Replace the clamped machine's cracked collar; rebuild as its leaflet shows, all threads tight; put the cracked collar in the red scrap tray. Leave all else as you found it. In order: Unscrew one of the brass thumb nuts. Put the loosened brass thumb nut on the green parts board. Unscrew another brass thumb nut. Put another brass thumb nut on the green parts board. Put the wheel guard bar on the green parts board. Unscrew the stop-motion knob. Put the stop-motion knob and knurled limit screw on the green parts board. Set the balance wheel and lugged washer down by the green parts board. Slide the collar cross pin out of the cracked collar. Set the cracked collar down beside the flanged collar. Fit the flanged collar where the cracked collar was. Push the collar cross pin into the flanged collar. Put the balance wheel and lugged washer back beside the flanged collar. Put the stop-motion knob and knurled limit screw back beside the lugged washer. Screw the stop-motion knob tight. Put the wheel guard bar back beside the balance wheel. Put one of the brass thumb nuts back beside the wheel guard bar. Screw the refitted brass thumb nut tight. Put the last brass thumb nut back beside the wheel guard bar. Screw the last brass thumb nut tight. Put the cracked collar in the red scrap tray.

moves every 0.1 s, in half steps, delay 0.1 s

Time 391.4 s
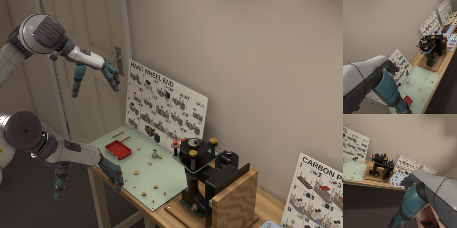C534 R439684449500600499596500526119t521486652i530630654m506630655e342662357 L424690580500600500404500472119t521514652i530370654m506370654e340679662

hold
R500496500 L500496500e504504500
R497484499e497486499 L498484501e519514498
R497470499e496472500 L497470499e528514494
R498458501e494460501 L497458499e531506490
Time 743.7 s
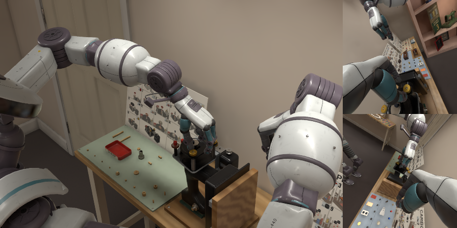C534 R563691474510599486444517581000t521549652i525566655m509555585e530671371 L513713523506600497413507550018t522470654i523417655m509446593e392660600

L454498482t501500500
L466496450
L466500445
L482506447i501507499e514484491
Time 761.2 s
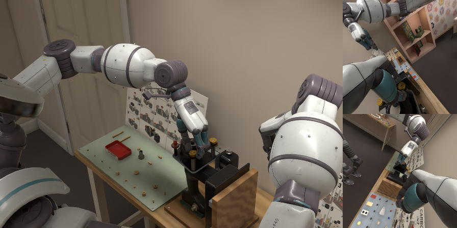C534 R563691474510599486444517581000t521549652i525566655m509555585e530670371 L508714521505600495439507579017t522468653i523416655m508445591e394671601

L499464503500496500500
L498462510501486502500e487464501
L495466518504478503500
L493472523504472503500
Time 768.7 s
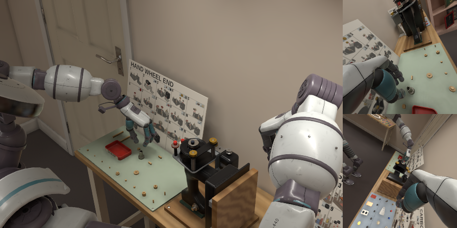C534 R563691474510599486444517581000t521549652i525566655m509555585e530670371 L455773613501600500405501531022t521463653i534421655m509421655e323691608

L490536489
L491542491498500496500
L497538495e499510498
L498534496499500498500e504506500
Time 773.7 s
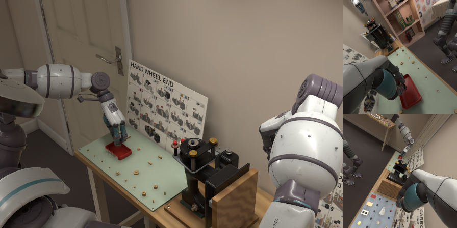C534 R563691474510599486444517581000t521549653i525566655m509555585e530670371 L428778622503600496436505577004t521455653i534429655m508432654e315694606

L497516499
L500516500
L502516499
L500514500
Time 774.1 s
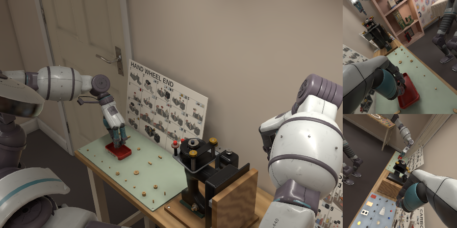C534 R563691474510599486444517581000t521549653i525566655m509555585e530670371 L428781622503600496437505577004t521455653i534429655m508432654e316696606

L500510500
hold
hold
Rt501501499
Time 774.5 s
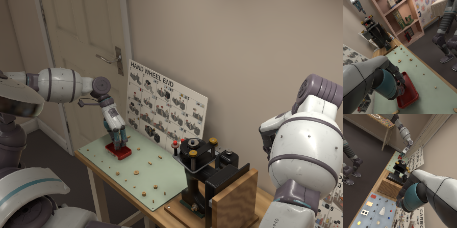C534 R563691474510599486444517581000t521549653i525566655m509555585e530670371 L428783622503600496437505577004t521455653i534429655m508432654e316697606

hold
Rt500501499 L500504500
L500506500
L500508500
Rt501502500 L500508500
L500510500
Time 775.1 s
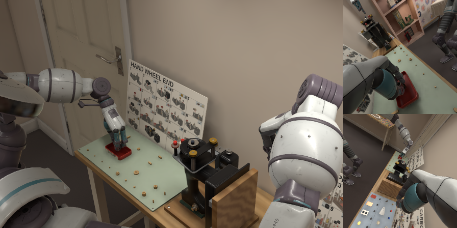C534 R563691474510599486444517581000t521549652i525566655m509555585e530670371 L428784622503600496437505577004t521455653i534429655m508432654e316697606

L500508500
L500500500
Lt501489496i498508497
L500500500
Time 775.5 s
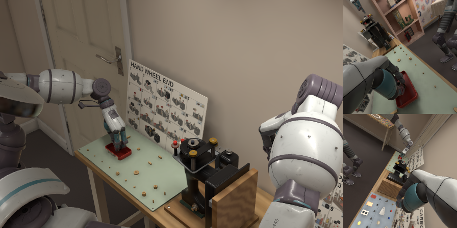C534 R563691474510599486444517581000t521549653i525566655m509555585e530670371 L428785622503600496437505577004t521455653i534429655m508432654e317698606

Lt501489497
hold
hold
Lt501492498i498506498
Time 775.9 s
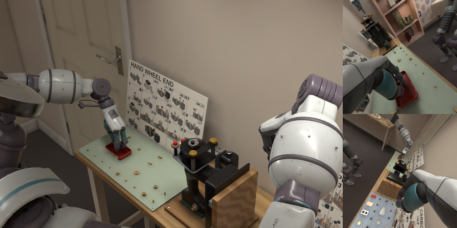C534 R563691474510599486444517581000t521549653i525566655m509555585e530670371 L428785622503600496437505577003t521455653i534429655m508432654e316697606

Lt500497499i499502499m500501500
Lt500501500i500499500m500499500
hold
Lt500501500m500499500
Rt500502499 Li500499500m500499500
Lt500503500i500497500m500496500
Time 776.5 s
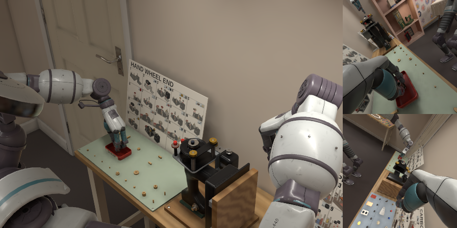C534 R563691474510599486444517581000t521549653i525566655m509555585e530670371 L428785622503600496437505577007t521456653i535427655m508431654e316697606

Lt501507500i500493500m500491500
Lt501506500i499494499m500490500
Li499497500m501494501
Lt500501500m501499501
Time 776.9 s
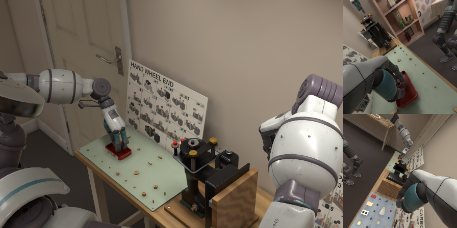C534 R563691474510599486444517581000t521549652i525566655m509555585e530670371 L428785622503600496437505577019t521462653i534422655m508422654e316697606

Rt501503500
L500498500m500501500
L500482500
L498462501
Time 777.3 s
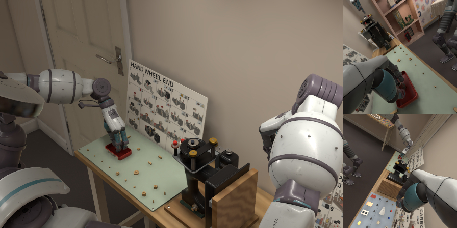C534 R563691474510599486444517581000t521549653i525566655m509555585e530670371 L428785622503600496437505577021t521463653i534421655m509421655e316697606

L497440499499498498500
L494428496500492500500t500501500i500499500m500499500
Rt501502499 L487436495500480500500t500504500i500495500m500495500
L480452494501468502500t500508500i500492500m500492500
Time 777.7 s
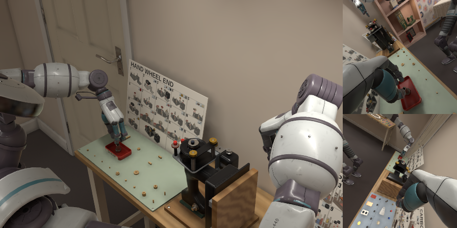C534 R563691474510599486444517581000t521550653i525566655m509555585e530670371 L427772621504600497433505575023t521464653i534420655m509421655e313694605

L474468492499462503500t500510500i500490500m500490500e438472480
L474470492500462500500t500511500i500490500m500489500
L475472489500462500500t500511500i500489500m500489500
L475472489501462502500t500509500m500492500
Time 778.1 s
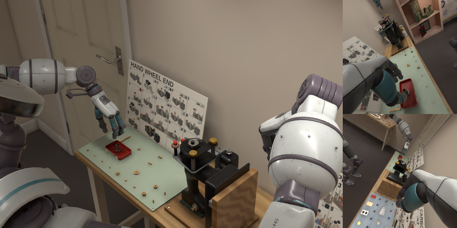C534 R563691474510599486444517581000t521549652i525566655m509555585e530670371 L422765620503600498416504555047t521475653i534408655m509408655e301689601

L475472489500460500500
L474472492500460500500
L473474490500462500500
L478474490500466500500
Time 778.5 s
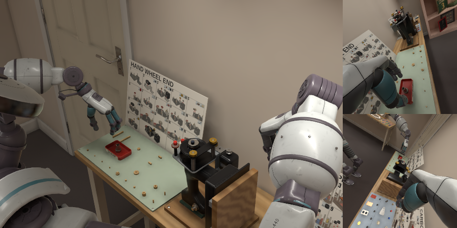C534 R563691474510599486444517581000t521549652i525566655m509555585e530670371 L417759618503600499404503529060t521482653i534402655m509402655e289685596

L481478491501470502500
L482480495501472502500
L484482494500476500500
L487484495500480500500
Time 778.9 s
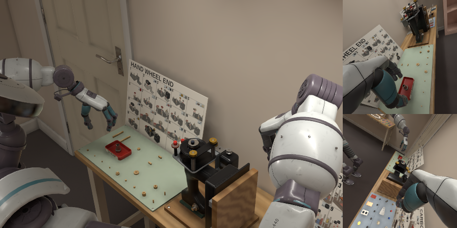C534 R563691474510599486444517581000t521549652i525566655m509555585e530670371 L413755616502600500400502507060t521482653i534402655m509402655e280683591

L489488496500484500500
L492492497501488502500
hold
L500498500500498500500
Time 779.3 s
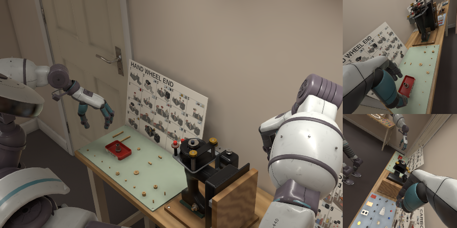C534 R563691474510599486444517581000t521549652i525566655m509555585e530670371 L411753616502600500400502497060t521482653i534402655m509402655e276682588

hold
L500500500
hold
hold
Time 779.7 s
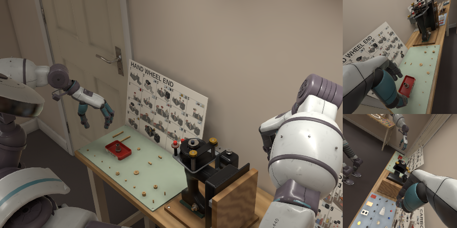C534 R563691474510599486444517581000t521549652i525566655m509555585e530670371 L411753616502600500400502496060t521482653i534402655m509402655e276682588

hold
hold
hold
hold
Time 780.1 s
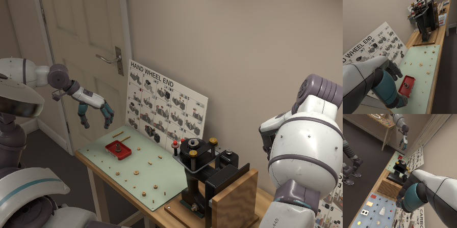C534 R563691474510599486444517581000t521549652i525566655m509555585e530670371 L411753616502600500400502496060t521482653i534402655m509402655e276682588

hold
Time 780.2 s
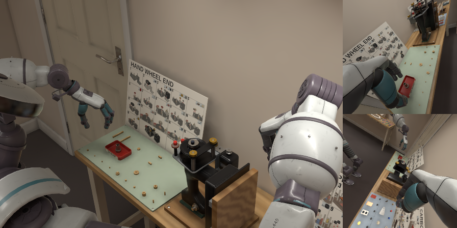C534 R563691474510599486444517581000t521549652i525566655m509555585e530670371 L411753616502600500400502496060t521482653i534402655m509402655e276682588

hold
hold
hold
hold
hold
hold
hold
hold
hold
hold
Rt501501499
hold
hold
Rt500502500
hold
hold
hold
hold
hold
hold
hold
hold
hold
hold
hold
hold
hold
Rt501503499
hold
hold
hold
hold
hold
hold
hold
Rt501502500
hold
hold
hold
hold
hold
hold
hold
hold
hold
hold
hold
hold
hold
hold
hold
hold
hold
hold
hold
hold
hold
hold
hold
hold
hold
hold
hold
hold
Ri501498500
hold
Rt500501499
Ri500498499
Rt500502499
hold
hold
hold
hold
Ri500498499
hold
hold
hold
hold
hold
hold
hold
Ri500497500
hold
hold
Rt501503500
hold
hold
Rt501503499
hold
hold
hold
hold
hold
hold
hold
hold
Ri501498499
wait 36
Rt500502499
done
